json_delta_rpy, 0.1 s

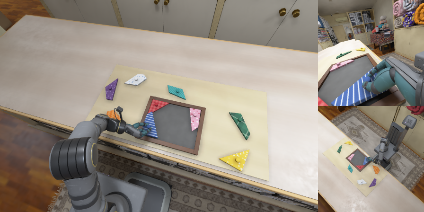R 433 -27 952, 66 -52 -54, -62 -78 -1, 7, tips 14 25 104, 14 50 106, 5 38 53. Base. Camera 214 -198 1642, 44 20 -88, 29 -96 -7

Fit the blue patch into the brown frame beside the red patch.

{"arm": {"grip": 0.00}}
